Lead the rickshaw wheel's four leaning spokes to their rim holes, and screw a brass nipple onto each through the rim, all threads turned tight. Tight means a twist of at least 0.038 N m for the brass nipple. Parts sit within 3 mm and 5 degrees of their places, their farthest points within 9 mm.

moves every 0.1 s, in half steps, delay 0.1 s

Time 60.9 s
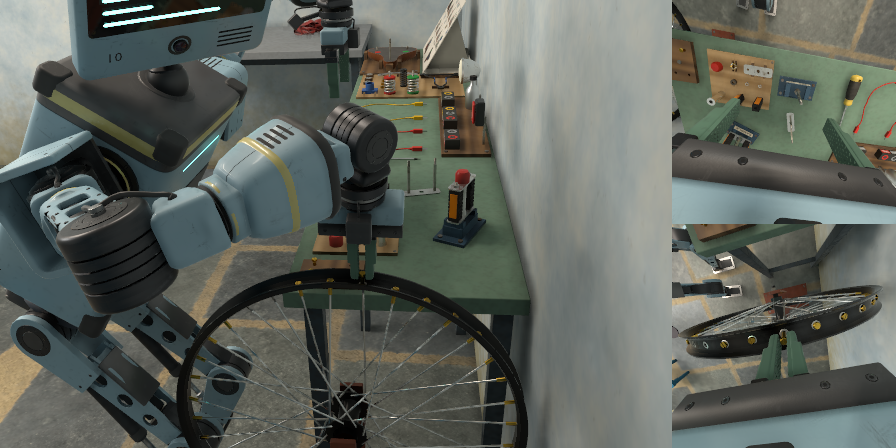C528 R504616440500599513599502489009e441574390 L496587578500600500518500598110e450538640

hold
hold
R500506500
R500512500
R502514501
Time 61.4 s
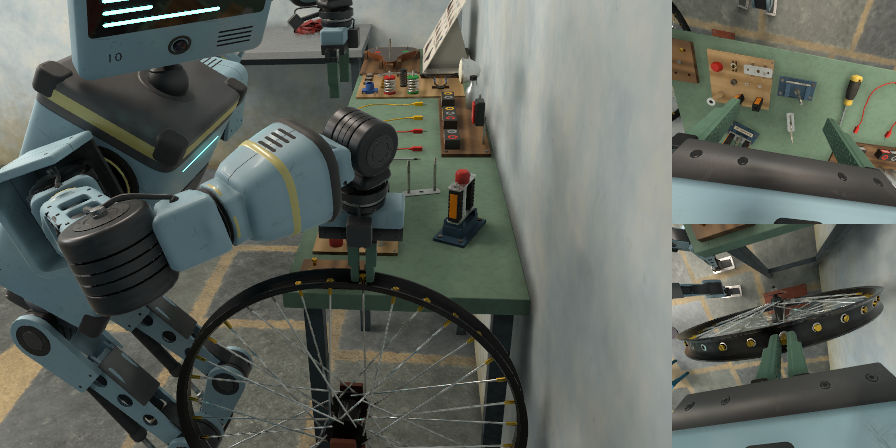C528 R504617441500599513599502489009e441575390 L496587578500600500518500598110e450538640

R500512503500500500510
R499506502500500500506
R500502500
hold
hold
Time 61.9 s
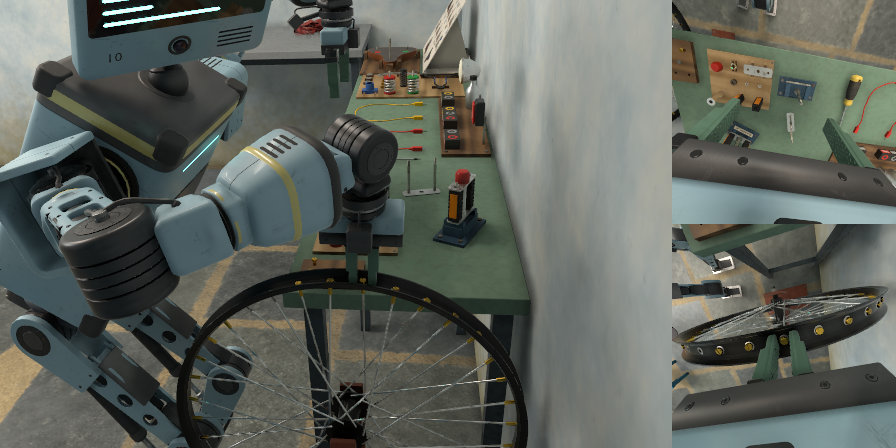C528 R504619441500599514599502489015e441576390 L496587578500600500518500598110e450538640

hold
R500498500
R501490498e500490503
R500480497500500500484e498482503
R500484497e496492499
hold
R500500500
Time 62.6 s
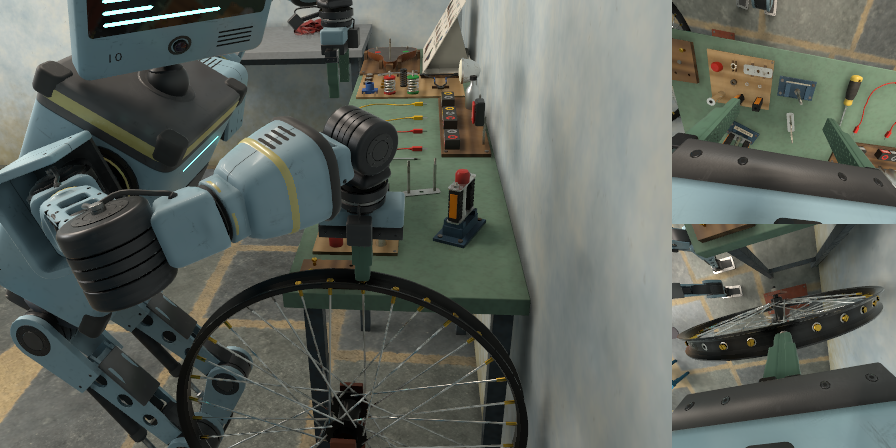C528 R504616440500599514599502489000e441574390 L496587578500600500518500598110e450538640

R500500500498494499500
R500498500499460492500
R502500501500422483500
R500502500499406480500e495510494
R500500500495404479500
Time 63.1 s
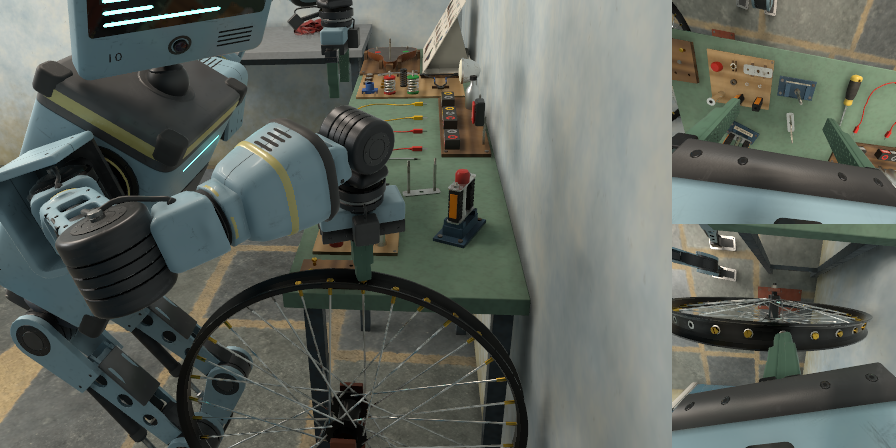C528 R505616441503599513596494527000e440575390 L496587578500600500518500598110e450538640

R502500501495402479500
R502502501494402481500e492506494
R500500500492402480500
R500498500489404480500
R502500501489404480500
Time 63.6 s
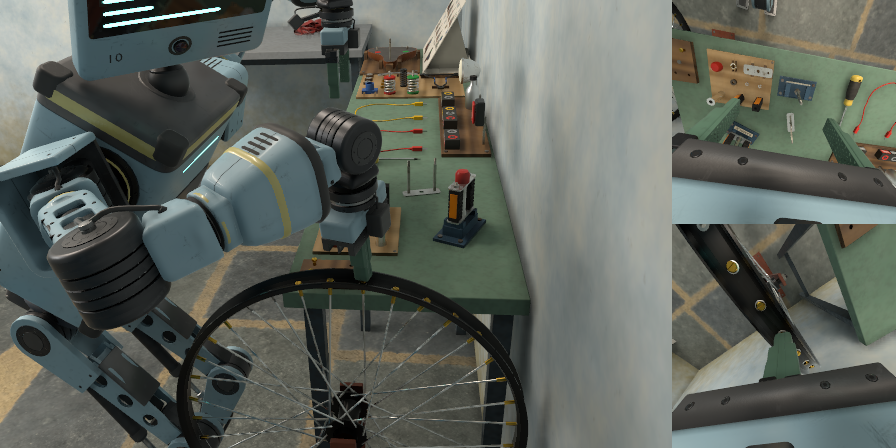C528 R505616441510599512535485592000e439577388 L496587578500600500518500598110e450538640

R502502501487402481500e493504495
R502500501487402481500
R500500500485410482500
R502510501491444489500
R503516502498488496500
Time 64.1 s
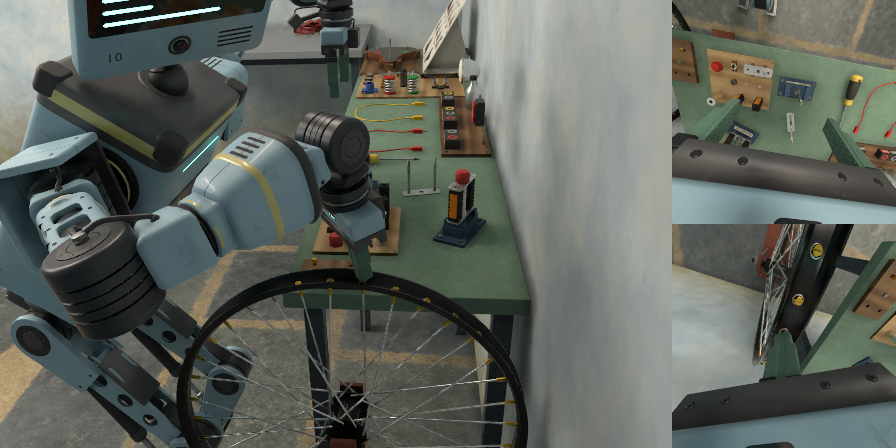C528 R505617441517598511452498587000e437580387 L496587578500600500518500598110e450538640

R503512502507544505500
R502510501515588510500e499492502
R502510501520608514500
R502510504520614514500
R502510504520614514500
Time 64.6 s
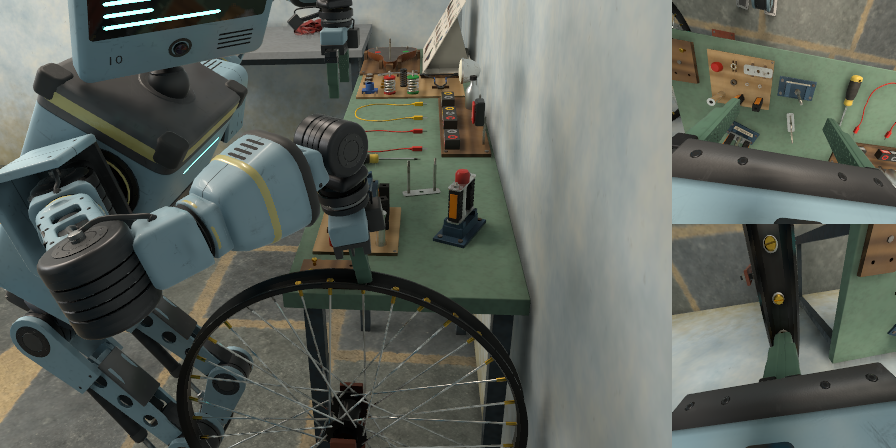C528 R505617441518598511510487599000e436579387 L496587578501600500518500598110e450539639

R502510504520614514500e500496500
R501510506521616515500e500496500
R503510507521618515500e502496501
R503510507521618515500e500498500
R502510504521620512500e497494500
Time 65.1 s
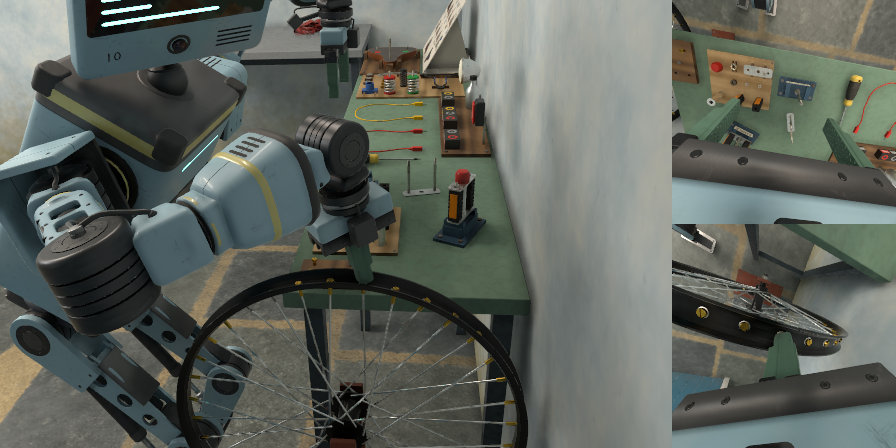C528 R505618441517598510591480536000e436578387 L496587578500600500518499598110e450538640

R503508507521620512500e497494500
R503508507522620513500e500498500
R504508508522620513500e502496501
R504508508522620513500e500492503
R504508508522620513500
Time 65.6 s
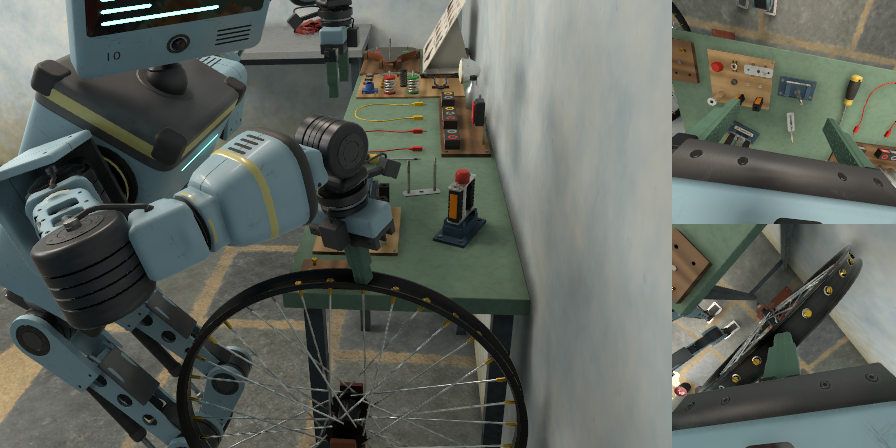C528 R505618440517598511573495432000e436576387 L495587578501600500518499598110e450538640

R504510505521620515500
R504510505520618514500
R504508505520620514500e500496500
R503508507521620512500e499490502
R502510504520620514500e497490500
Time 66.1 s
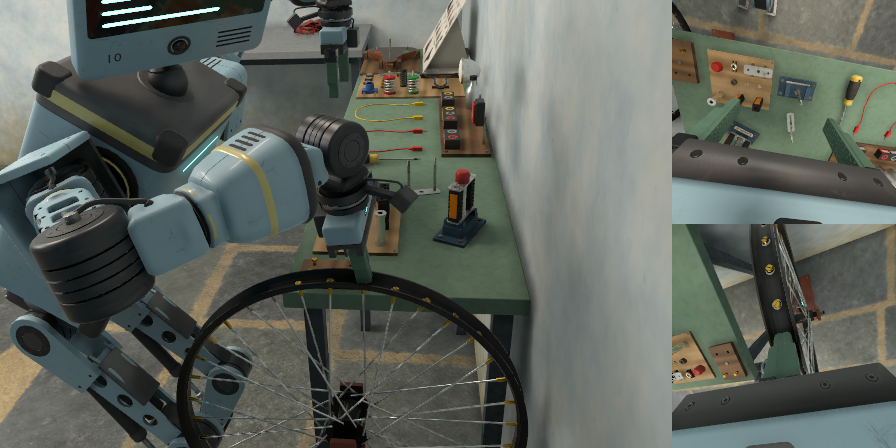C528 R505618441517598511483514402000e436575387 L495587578501600500518500598110e450538640

R502510504521620515500e499492502
R502508504522618513500
R503508507522620513500
R501510506521620515500
R501508506521620515500e500492503
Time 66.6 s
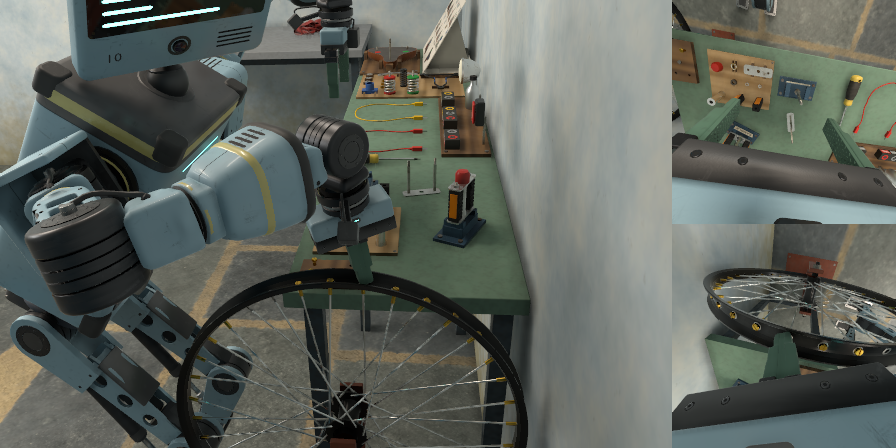C528 R505618440518598511405520474000e435572387 L496587578500600500518500598110e450538640

R503508507520618514500e500490503
R503506510516584509500e500492503
R503508510509536504500
R503508507503510502500
hold
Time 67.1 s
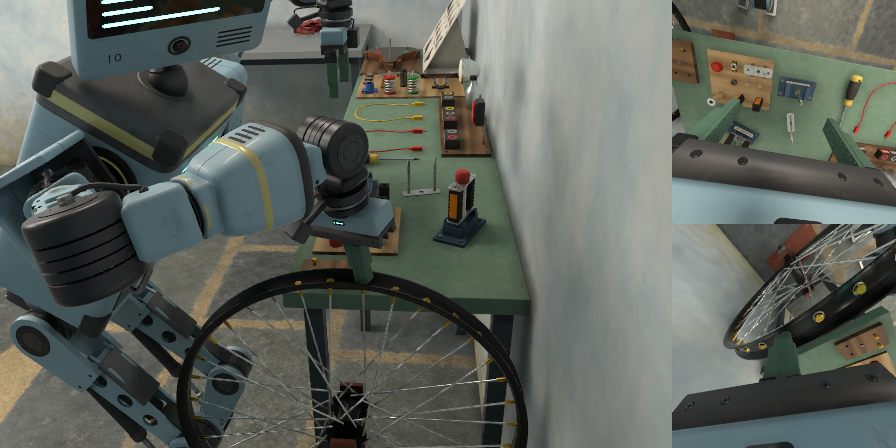C528 R505618441517598511416509554000e434570388 L496587578500600500518500598110e450538640

hold
R501498506
R499492504501492498500
R499492502495452494500
R498496499485408490500
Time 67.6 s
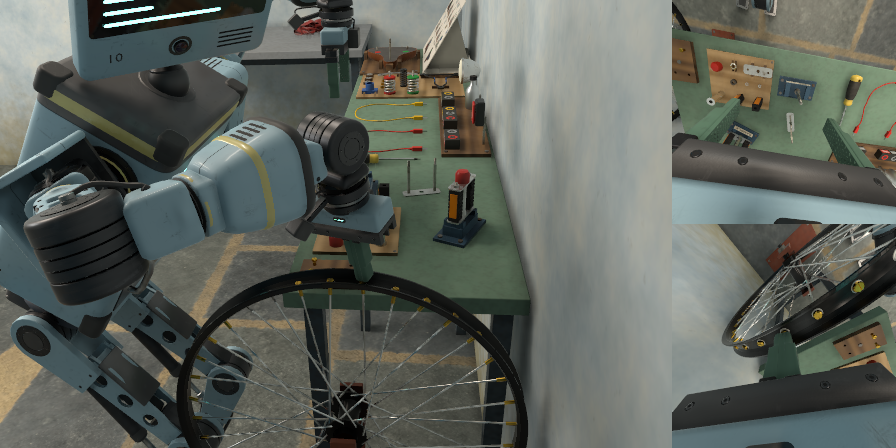C528 R505617441517598511413510548000e434570388 L496587578500600500518500598110e449538640

R501500498482388487500
R501500498480384486500e503506500
R500500500480384486500
R500500500480384486500
R500500500480382486500e501508498
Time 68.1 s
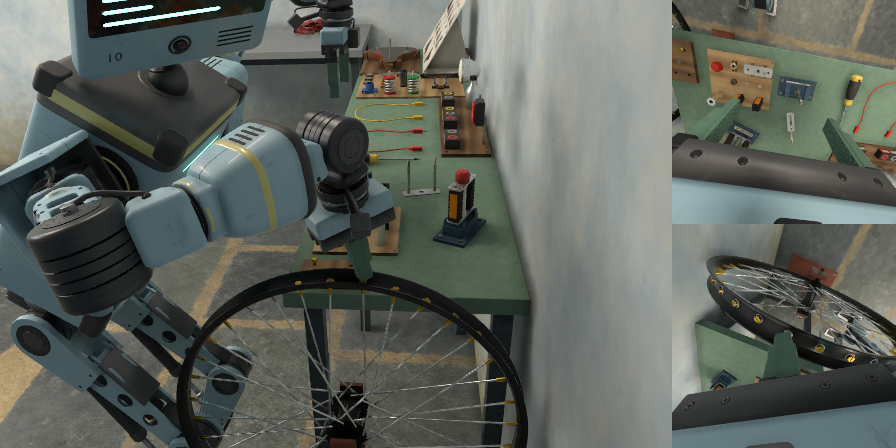C528 R505616441517598511418520447000e435573387 L496587578500600500518500598110e450538640

R500500500480382486500
R500500500480382486500e500502500
R500502500480382486500
R500500500480382486500
R500500500480384486500
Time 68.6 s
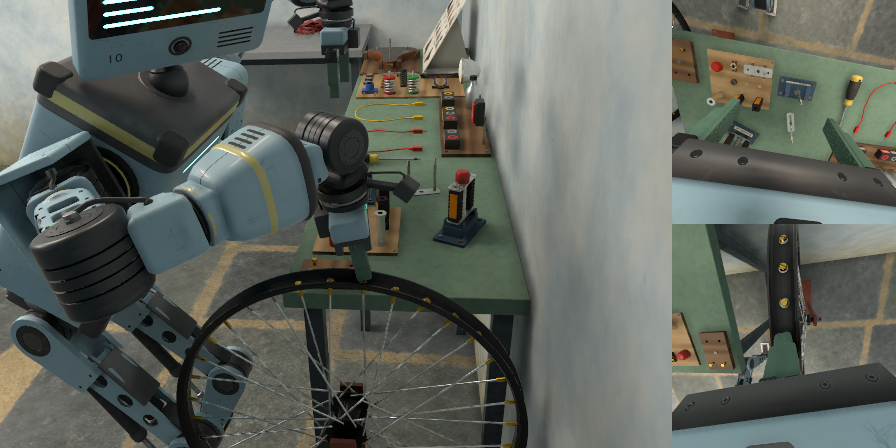C528 R505617441517598511502511401000e435574387 L496587578500600500518500598110e450539640

R500500500482384487500e501506498
R500500500482382487500
R500500500480382486500e502500501
R500502500480384486500
R500498500480382486500
